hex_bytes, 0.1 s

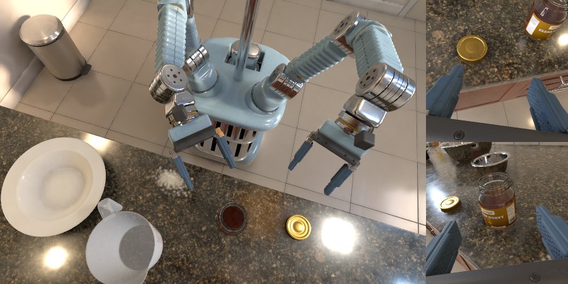R 10 539 153, 44 26 -86, -89 0 -46, 94. L 233 536 147, -45 67 -59, -79 0 61, 80. Camera 1533, 3 92 39, 100 -3 0

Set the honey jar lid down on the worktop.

done
